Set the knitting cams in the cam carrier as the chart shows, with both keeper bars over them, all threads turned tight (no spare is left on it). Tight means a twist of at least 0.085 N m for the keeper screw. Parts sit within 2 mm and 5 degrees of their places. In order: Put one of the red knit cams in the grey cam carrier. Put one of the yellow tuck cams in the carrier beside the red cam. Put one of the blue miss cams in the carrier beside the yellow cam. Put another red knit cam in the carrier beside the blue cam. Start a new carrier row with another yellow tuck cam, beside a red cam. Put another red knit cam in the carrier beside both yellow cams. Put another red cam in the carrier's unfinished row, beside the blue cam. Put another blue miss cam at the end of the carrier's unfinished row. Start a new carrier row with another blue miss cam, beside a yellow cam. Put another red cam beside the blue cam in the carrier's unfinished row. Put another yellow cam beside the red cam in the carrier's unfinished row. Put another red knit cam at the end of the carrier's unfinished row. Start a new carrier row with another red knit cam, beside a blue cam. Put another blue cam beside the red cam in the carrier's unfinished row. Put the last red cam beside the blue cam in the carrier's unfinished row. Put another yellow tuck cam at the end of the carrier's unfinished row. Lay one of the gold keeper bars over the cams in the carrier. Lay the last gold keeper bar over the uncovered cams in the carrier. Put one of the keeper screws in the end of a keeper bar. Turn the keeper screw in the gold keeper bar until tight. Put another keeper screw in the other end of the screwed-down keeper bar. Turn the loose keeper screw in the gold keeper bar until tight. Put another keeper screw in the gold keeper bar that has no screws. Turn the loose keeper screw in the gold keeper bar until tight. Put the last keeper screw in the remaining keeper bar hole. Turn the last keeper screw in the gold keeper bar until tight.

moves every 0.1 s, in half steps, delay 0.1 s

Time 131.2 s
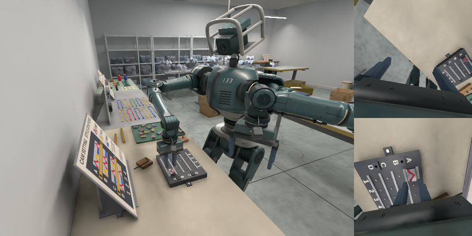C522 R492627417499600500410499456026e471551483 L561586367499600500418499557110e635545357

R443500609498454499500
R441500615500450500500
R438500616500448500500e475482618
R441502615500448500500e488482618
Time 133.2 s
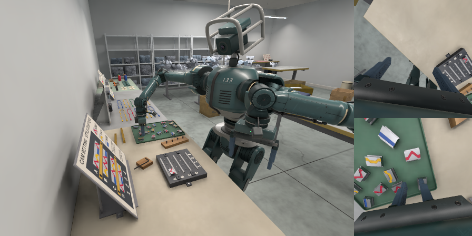C522 R445633506500600500524500403031e475547568 L561586367499600500418500557110e635545357

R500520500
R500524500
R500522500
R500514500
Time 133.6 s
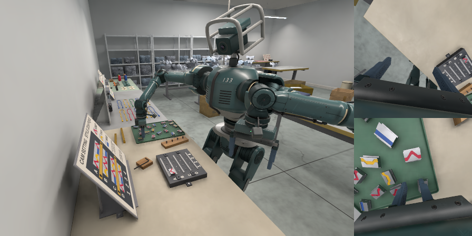C522 R445637506500600499524499403031e474548567 L561586367499600500418499557110e635545357

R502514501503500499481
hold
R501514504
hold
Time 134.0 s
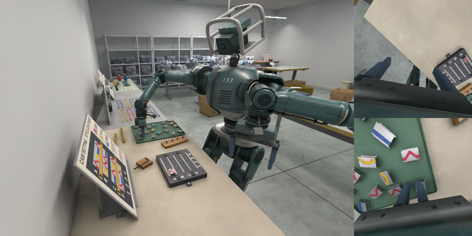C522 R445637505500600499524499403013e474548566 L562586367499600500418499557110e635545357

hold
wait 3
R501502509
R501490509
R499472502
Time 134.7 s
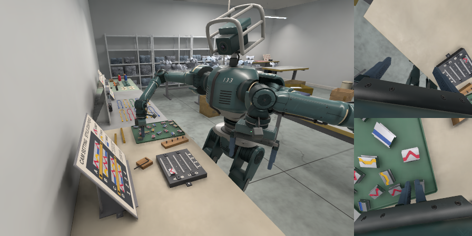C522 R445637506500600500524500403012e474548566 L562586367499600500418499557110e635545357

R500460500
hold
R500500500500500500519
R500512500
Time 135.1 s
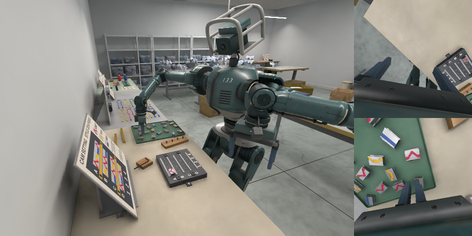C522 R445631506500600500524500403012e475547568 L561586367499600500418500557110e635545357

R500514500
hold
R500504500
hold
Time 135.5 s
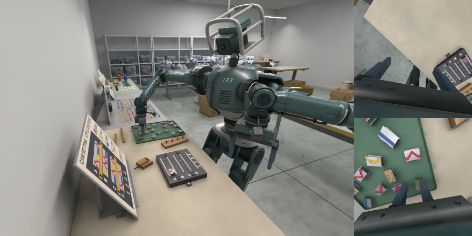C522 R445633506500600500524500403031e475547568 L561586367499600500418500557110e635545357

hold
R501492509
R505486523500498500500
R511486548500494500500
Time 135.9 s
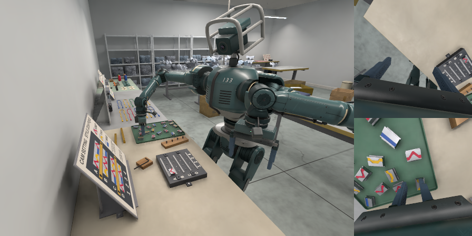C522 R445632508500600500524500403031e475547568 L561586367499600500418500557110e635545357

R514492566500490500503
R513498561500492500500
R511506544500494500500
R505512523
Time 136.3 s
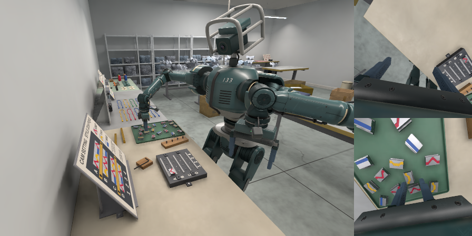C522 R448631520500600500529500404034e484547578 L561586367499600500418500557110e635545357

R501514509
R499510502
hold
hold
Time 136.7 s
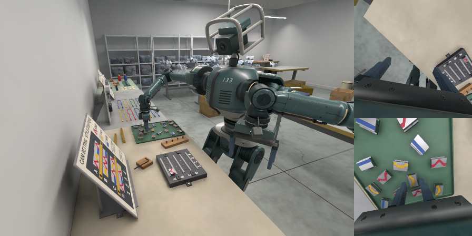C522 R448633522500600500530500405034e485548580 L561586367499600500418500557110e635545357

hold
R500510500500498500500
R500520500500496500500
R500524500
R500522500
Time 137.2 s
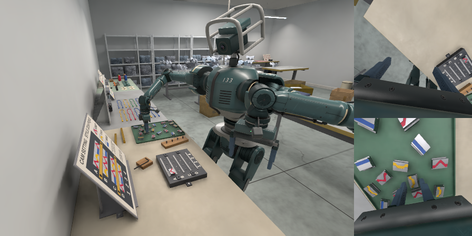C522 R448635522500600500532500405034e485548579 L561586367499600500418500557110e635545357

R500514500
hold
hold
R500500500500500500478
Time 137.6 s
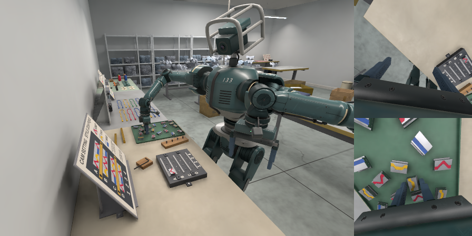C522 R448638522500600500532500405034e484549578 L561586367499600500418500557110e635545357

hold
hold
hold
hold
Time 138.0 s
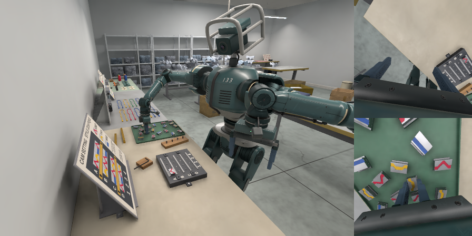C522 R448638522500600500532500405022e484549578 L561586367499600500418500557110e635545357

hold
R500488500
R501474498
R503452491500504500500
R509438478500510500500
